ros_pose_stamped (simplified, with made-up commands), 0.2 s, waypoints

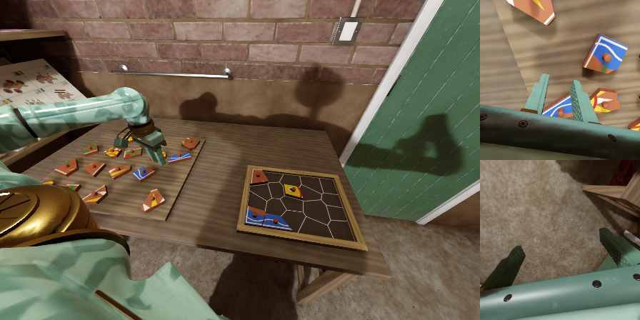R 402 -364 1000, 1 1 -100, 42 91 1, 110. L 341 551 897, 1 -1 -100, -11 99 -1, 32. Base. Head 37 42. Camera 173 50 1287, 59 45 -67, 60 -80 0
right_pose: {position: {x: 0.4018, y: -0.3641, z: 0.9998}, orientation: {x: 0.214, y: 0.977, z: 0.004, w: 0.003}}
right_gripper: {position: 0.1100}
left_pose: {position: {x: 0.3413, y: 0.5515, z: 0.8967}, orientation: {x: -0.054, y: 0.999, z: -0.006, w: 0.004}}
left_gripper: {position: 0.0323}
base: {forward: 0.0000, left: 0.0000, turn_left: 0.000}
head: {pan: 0.644, tilt: 0.731}

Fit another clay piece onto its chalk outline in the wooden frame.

right_pose: {position: {x: 0.4024, y: -0.3642, z: 0.9993}, orientation: {x: 0.213, y: 0.977, z: 0.004, w: 0.002}}
left_pose: {position: {x: 0.2954, y: 0.6169, z: 0.8893}, orientation: {x: 0.086, y: 0.996, z: 0.000, w: 0.003}}
base: {forward: 0.0002, left: 0.0002, turn_left: 0.000}
